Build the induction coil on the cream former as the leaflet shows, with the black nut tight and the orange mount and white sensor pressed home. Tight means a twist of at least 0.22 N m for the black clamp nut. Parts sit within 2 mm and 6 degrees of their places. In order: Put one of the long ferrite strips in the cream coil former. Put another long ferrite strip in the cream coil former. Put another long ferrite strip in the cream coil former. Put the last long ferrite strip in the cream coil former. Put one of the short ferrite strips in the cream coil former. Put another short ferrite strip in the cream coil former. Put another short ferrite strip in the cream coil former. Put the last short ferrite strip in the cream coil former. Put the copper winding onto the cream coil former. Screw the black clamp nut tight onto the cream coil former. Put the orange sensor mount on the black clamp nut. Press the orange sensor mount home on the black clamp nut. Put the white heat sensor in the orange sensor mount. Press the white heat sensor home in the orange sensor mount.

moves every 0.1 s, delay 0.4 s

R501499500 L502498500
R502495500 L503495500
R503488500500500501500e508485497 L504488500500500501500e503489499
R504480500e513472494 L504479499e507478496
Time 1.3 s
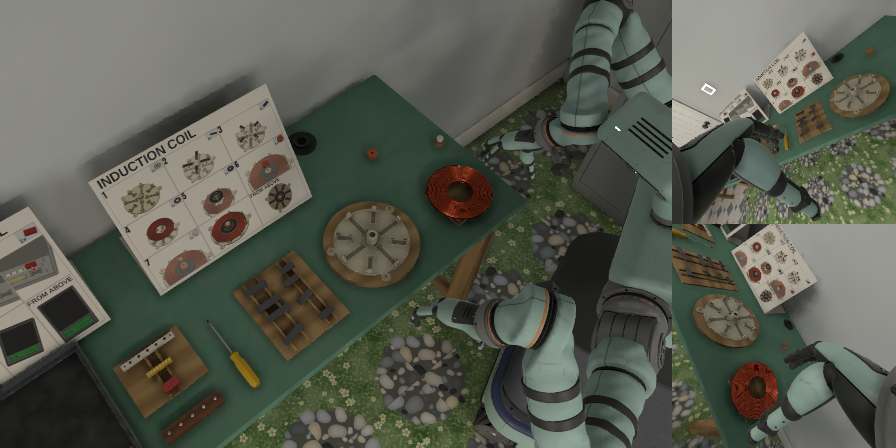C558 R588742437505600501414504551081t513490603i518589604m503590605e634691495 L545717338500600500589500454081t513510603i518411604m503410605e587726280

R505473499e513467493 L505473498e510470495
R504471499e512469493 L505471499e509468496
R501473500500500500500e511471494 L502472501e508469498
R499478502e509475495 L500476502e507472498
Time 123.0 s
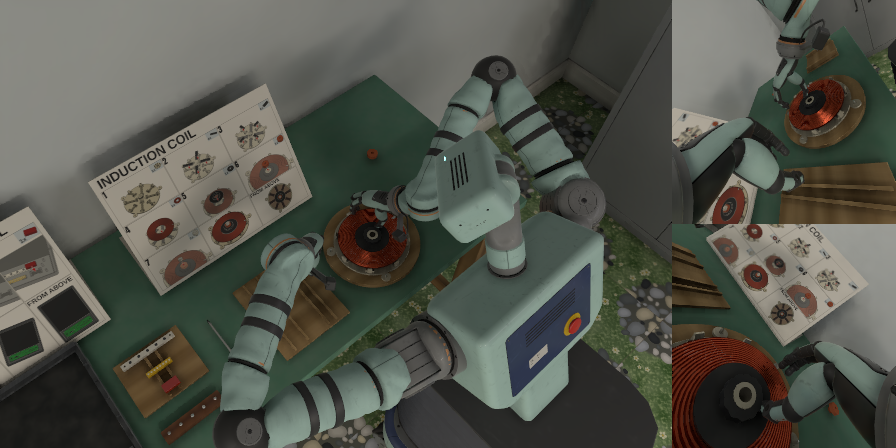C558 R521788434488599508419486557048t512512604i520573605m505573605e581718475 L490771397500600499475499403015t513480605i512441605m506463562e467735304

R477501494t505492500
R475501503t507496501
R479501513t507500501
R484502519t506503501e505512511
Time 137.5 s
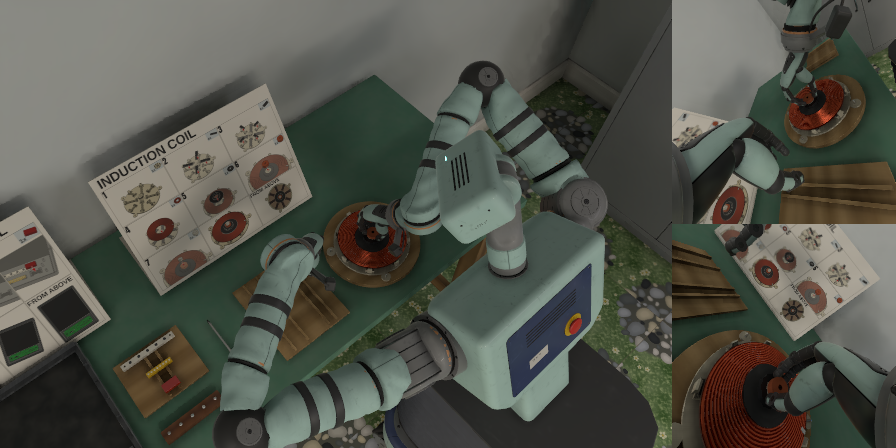C558 R521786425498600503423497564021t512523605i521555605m506558606e575716469 L490771396501600499475499403015t513480605i512441605m506463562e467734304

Rt500494500m500504500
hold
Ri500501500
hold
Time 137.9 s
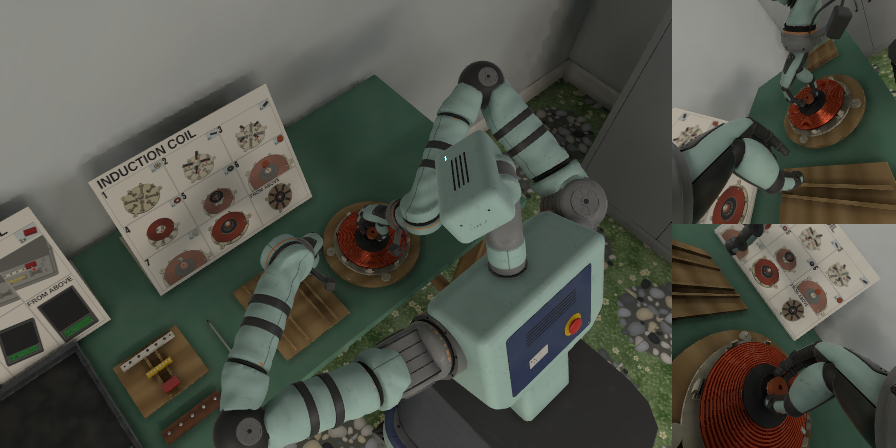C558 R521786425498600503423497564029t512519605i521559605m506562606e575716469 L490771396501600499475499403015t513480605i512441605m506463562e467734304

R501497500
R500491501501500501500
R498485503501500502500
R494488508503500505500
R490494512505500507500
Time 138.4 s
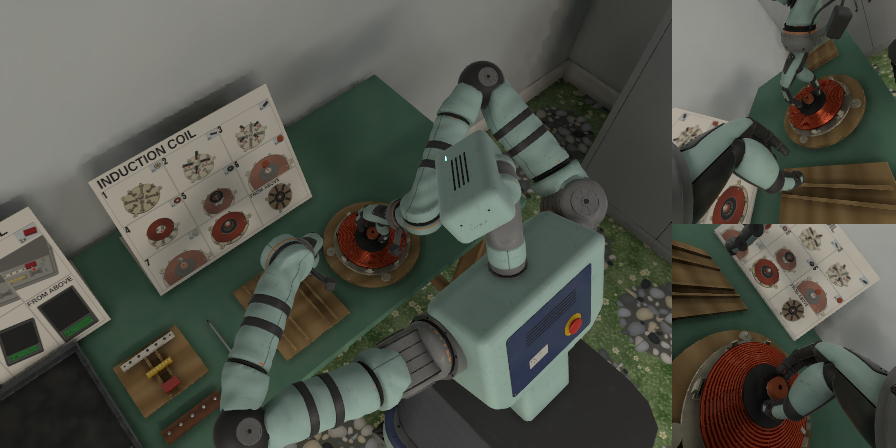C558 R521786425498600503423497564037t512514605i520564605m506565606e574716469 L490771396501600499475499403015t513480605i512441605m506463562e467734304

R492500509504500506500
R497505504
R501507501
R502507500
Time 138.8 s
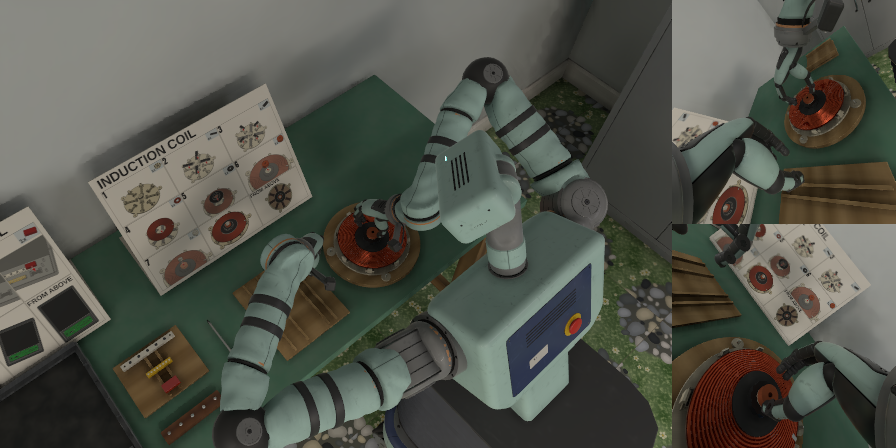C558 R519782428493600507423491564037t512514605i520564605m506565606e576713469 L490771396501600499475499403015t513480605i512441605m506463562e467734304

R501507500t501500500
hold
Rt501498500
R501505501
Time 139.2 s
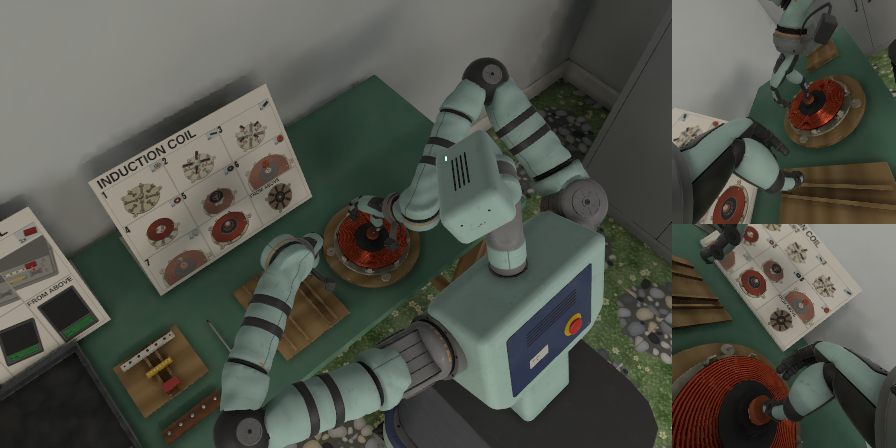C558 R517783429489599509424486563037t512515604i520564605m506565606e576714469 L490770396500600499475500403015t513480605i512441605m506463562e467734303

R501499501500500500500t502498501
R503493499499500499500
R509495493496500496500t501498501
R515501488494500492500t500500501e500508504
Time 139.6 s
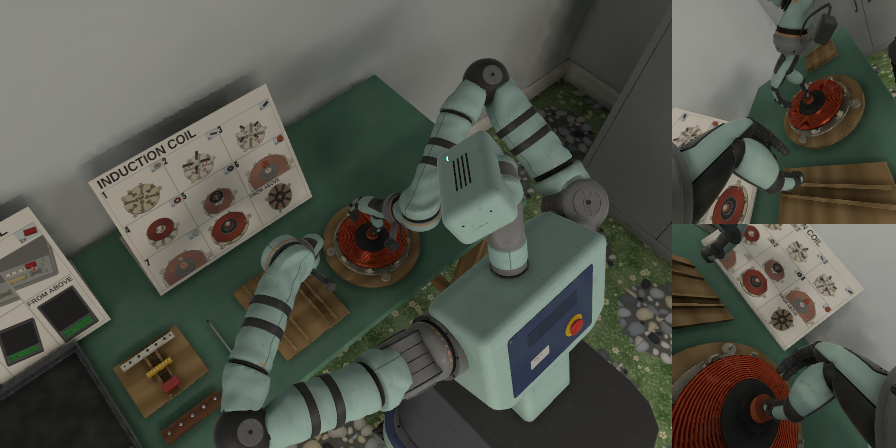C558 R517783429490599508424487563036t512516604i520564605m506565606e576714469 L490771396501600499475499403015t513480605i512441605m506463562e467734304

R511507490495500493500t499501500
R505510496
R502506499499500499500
hold
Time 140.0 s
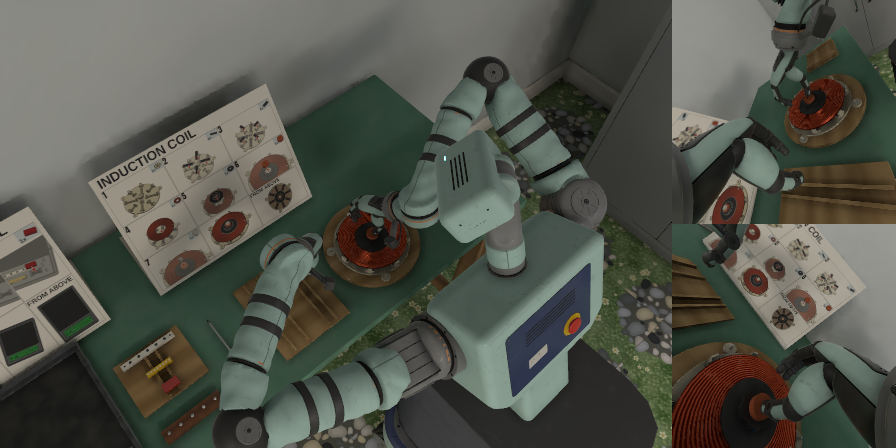C558 R519783427495600504423494564038t513513605i520564605m506565606e577715470 L489771397501600499475499403015t513480605i512441605m506463562e467734304

hold
R502499500t500503500i500497500m500496500
Rt500509500i500492500m500491500
R501499500t500512500i500488500m500488500
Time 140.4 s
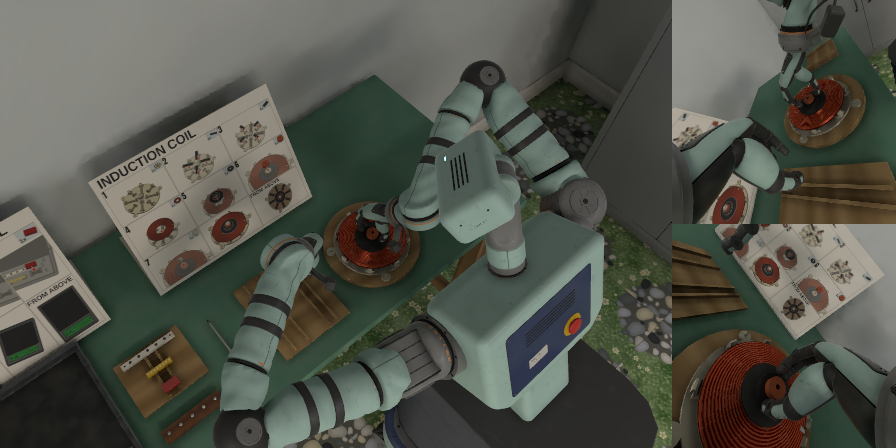C558 R521786425500600500423500564037t513515605i520564605m506565606e576717471 L490771397501600499475499403015t513480605i512441605m506463562e467734304

Rt500505499i500498500m500497499
Rt501508498i499497499m499496498
Rt501513496i499496498m499494497
Ri499494498
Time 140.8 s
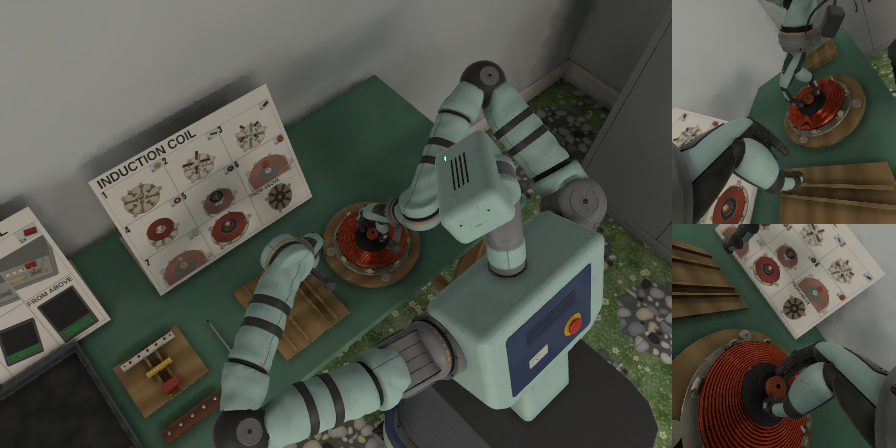C558 R522786425500600500423500564024t513521605i520558605m506558606e576717471 L490771396501600499475499403015t513480605i512441605m506463562e467734304

R501497500t500510497i500495499
R501496500t500508498i500496499m500495498
hold
Rt500509498
Rt500511497i499495499m500494498
Rt500512497
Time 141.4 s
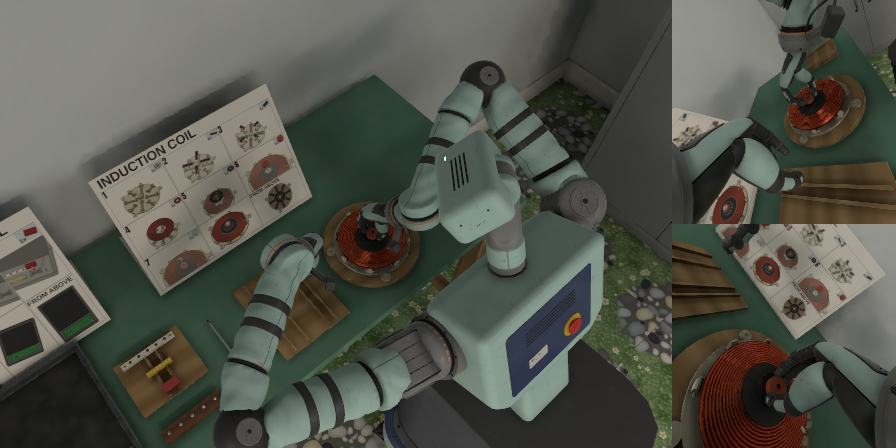C558 R521786425500600500423500564021t513523604i520556605m505557605e576717471 L490771397501600499475499403015t513480605i512441605m506463562e467734304

hold
Rt500513497i499494499m500493498
hold
Rt500509498i500495499m500494498
Rt500503499i500498499m500498499
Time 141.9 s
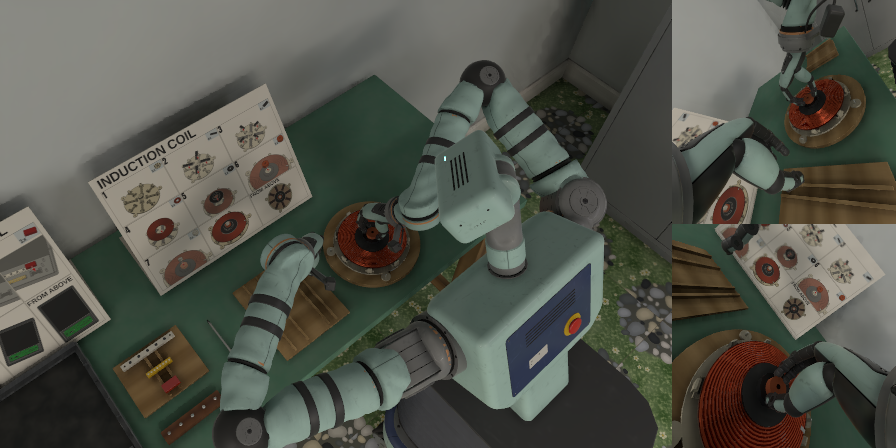C558 R521786425500600500423500564021t513523604i520556605m505557605e576717471 L490771396501600499475499403015t513480605i512441605m506463562e467734304

Rt500499500i500501500m500501500
Rt500499500i500502500m500502500
Rt500499500i500503500m500502500
Rt500498500i500503500m500503500
Rt500494500i500506500m500505500
Rt500494500
Rt500495500
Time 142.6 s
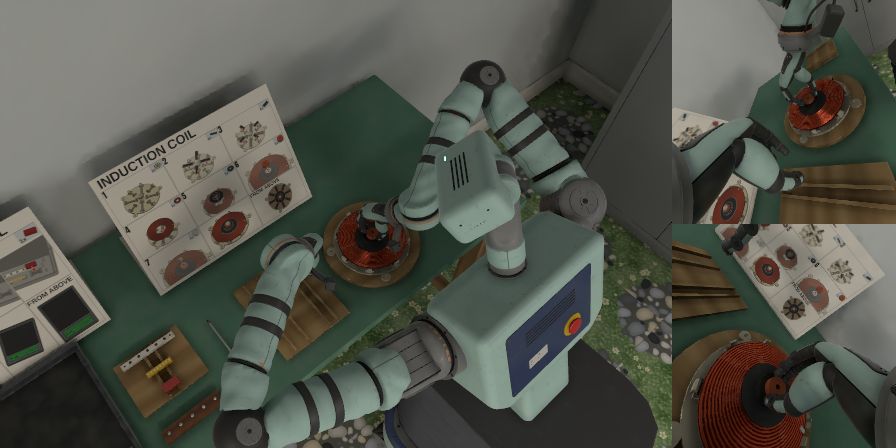C558 R521786425500600500423500564024t513521605i520557605m505558606e576717471 L490771396501600499475499403015t513480605i512441605m506463562e467734304

hold
hold
hold
R502497501
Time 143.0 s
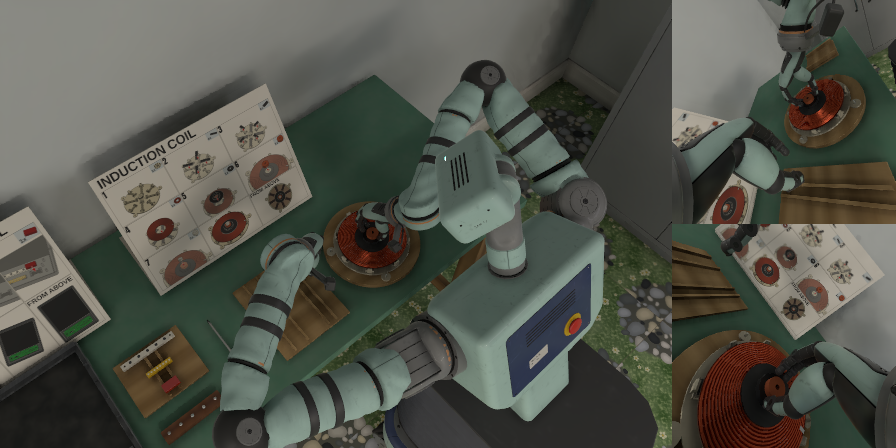C558 R521786425500600500423500564034t513517605i520563605m506563606e576717471 L490771396501600499475499403015t513480605i512441605m506463562e467734304

R505492506500501500500
R510488514
R518490526500502501500
R526495537500503500500
R530498544500503500500
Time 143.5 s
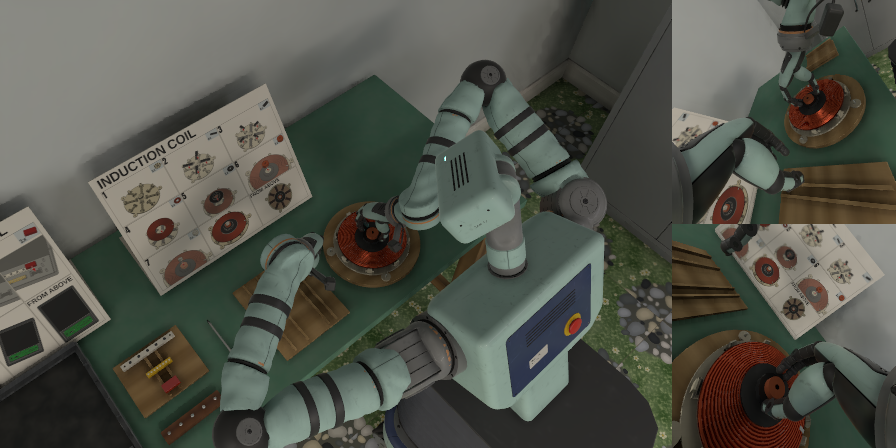C558 R522786426500600500423500564036t513515605i520564605m506564606e576717471 L490771396501600499475499403015t513480605i512441605m506463562e467734304

R531499546500503500500
R531499546500503499500
R530498546501503499500
R530498546501504500500
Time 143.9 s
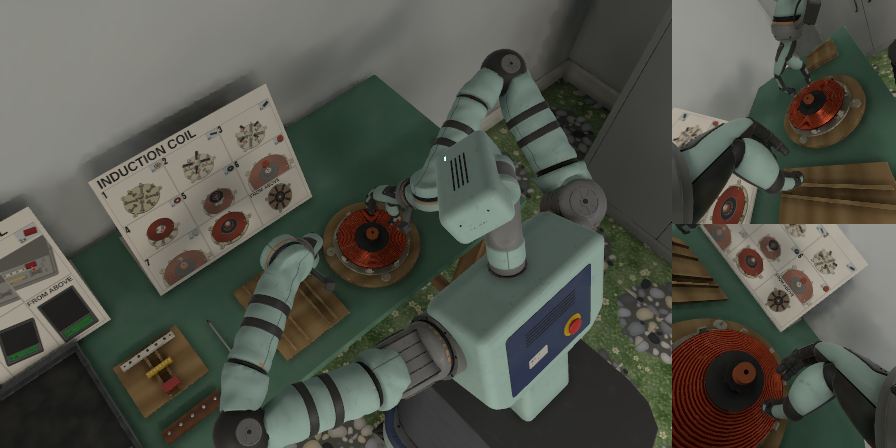C558 R530782439500600500425500567036t513515605i520564605m506564606e596716481 L490771396501600499475500403015t513480605i512441605m506463562e467734304

R531499545500504500500
R531499545500503500500
R530499546501503500500
R530499546501504499500
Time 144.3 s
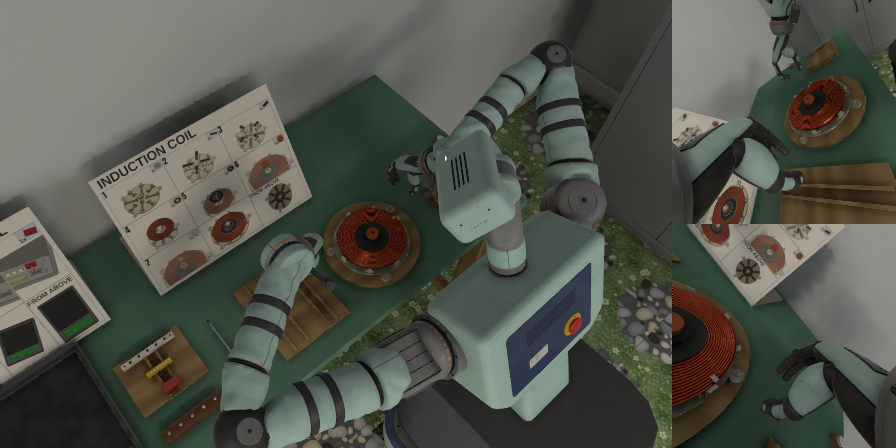C558 R543782460500600500428500570036t513515605i520564605m506564606e622719487 L490771397501600499475500403015t513480605i512441605m506463562e467734304

R530500544501504499500
R527503540500503500500
R524507535500502500500
R516511524501502500500
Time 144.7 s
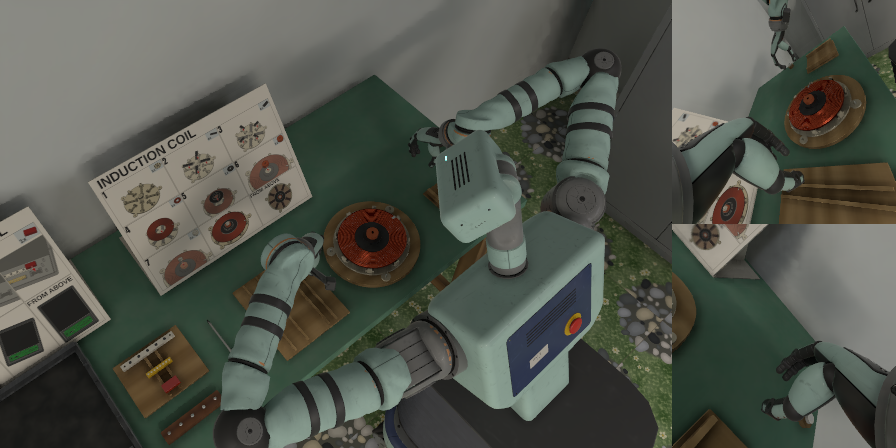C558 R555782478499600499431500573036t513515605i520564605m506564606e641723485 L490771397501600499475500403015t513480605i512441605m506463562e467734304

R508513512
R503508504
hold
hold
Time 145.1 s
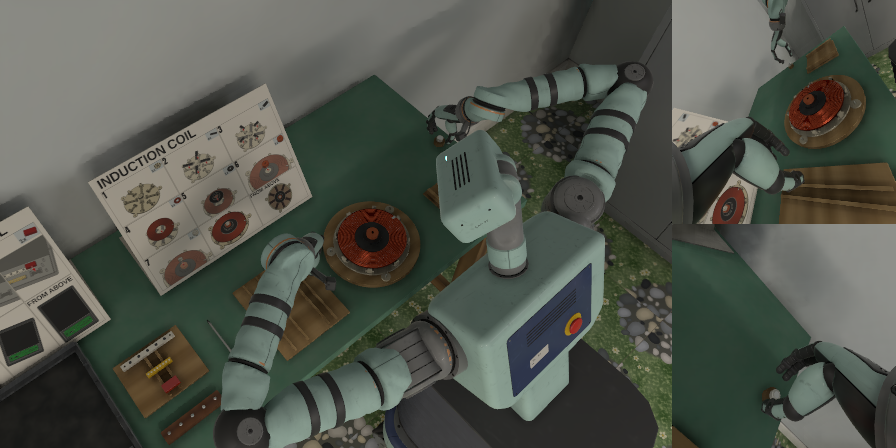C558 R568785498500600499435501576036t513515605i520564605m506564606e657727479 L490771397501600499475499403015t513480605i512441605m506463562e467734304

R501498499
hold
hold
R498504502t500504500i500497500m500496500
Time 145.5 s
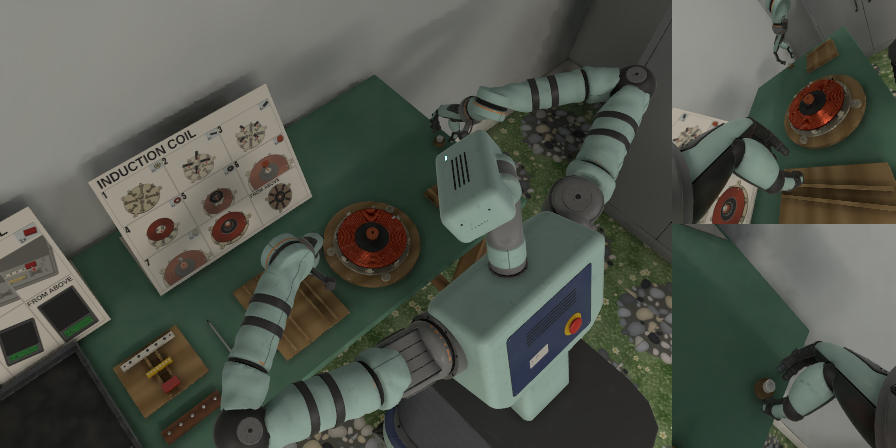C558 R569788500500600500436500576036t513515605i520564605m506564606e657727479 L490771397500600499475499403015t513480605i512441605m506463562e467734304

R496510504i500499500m500498500
R497512503t500509499i500497500m500496499
R499509501500500500500t500501500i500499500m500499500
R501504500t500505499i500497500m500496499
R501500499t500498500i500498500m500499500
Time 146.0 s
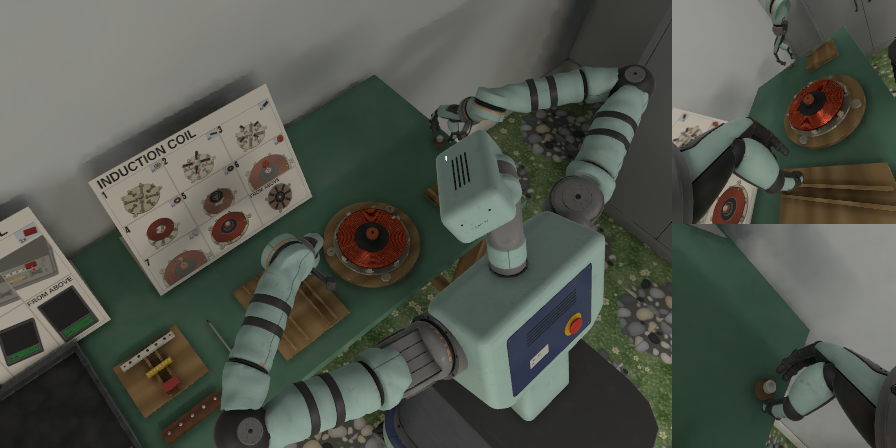C558 R568790501500600500436500577034t513516605i520563605m505562606e657728479 L490771397500600499475499403015t513480605i512441605m506463562e467734304

hold
Rm500501500
Rt500501500i500497500m500498500
Rt500508500i500492500m500495500
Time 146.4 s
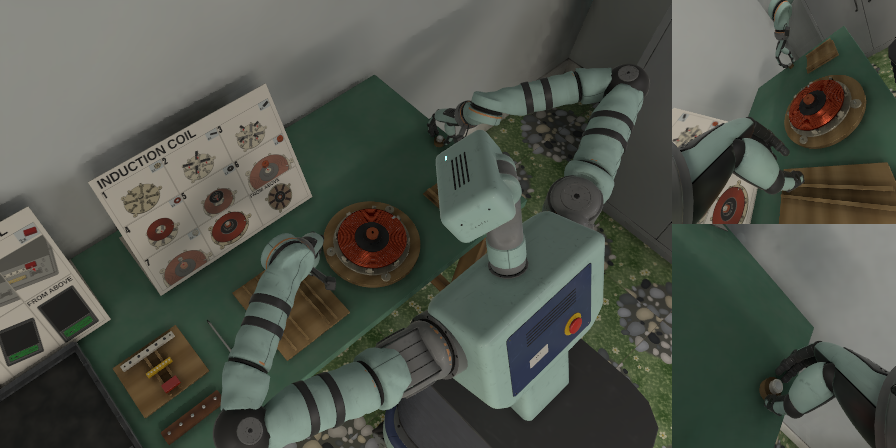C558 R567794501500600500436500577026t513521604i520561605m505559605e655729481 L490771397500600499475499403015t513480605i512441605m506463562e467734304

Rt500509500i500495500
Rt500504500i500495500m500495500
Rt500503500i500495500m500495500
Ri500498500m500499500
Rt500502499m500499499
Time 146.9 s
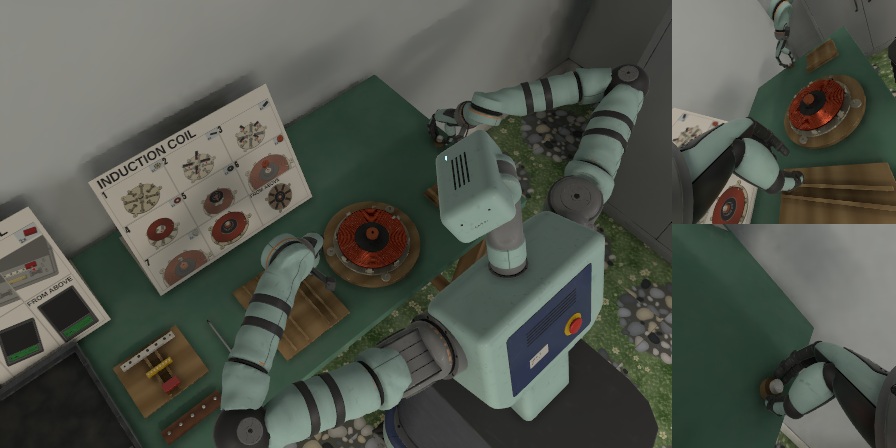C558 R567794501500600500436500577020t513523604i520555605m505556605e655729481 L490771397500600499475499403015t513480605i512441605m506463562e467734304

Ri499500499
R501497499t500504499i499497499m500496499
R500487499
R499476498
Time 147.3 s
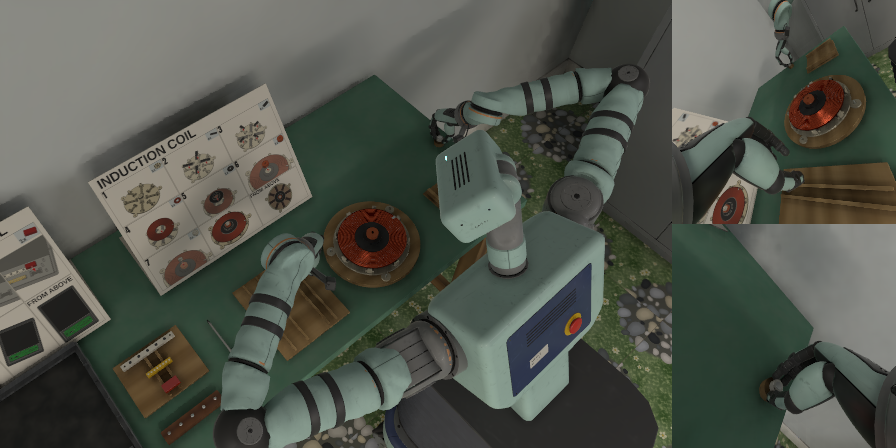C558 R567794501500600500436500577014t513526604i520552606m506554606e655729481 L490771397500600499475499403015t513480605i512441605m506463562e467734304

R496471491
R490469482500499500500m500499499
R483476471500498500500e483489505
R478485462500497500500
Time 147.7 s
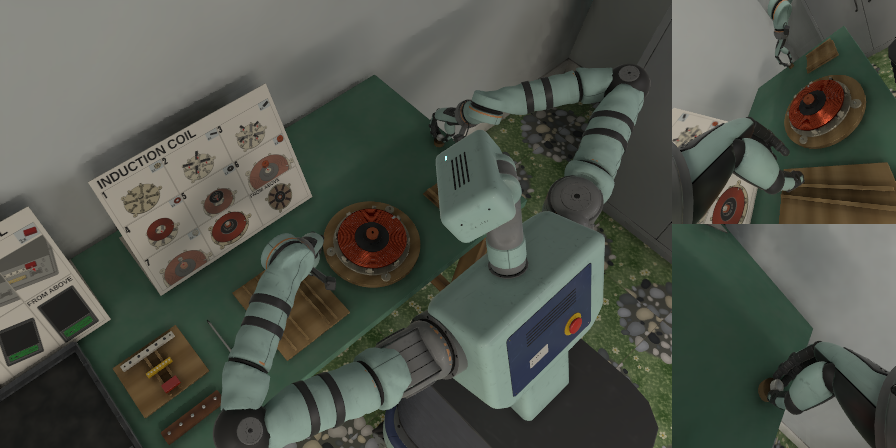C558 R567792501500600500436500576012t512527604i520552605m506553605e655728480 L490771397500600499475499403015t513480605i512441605m506463562e467734304

R474492457500497500500
R473497455500497500500
R473499454499497500500
R473498454499497500500
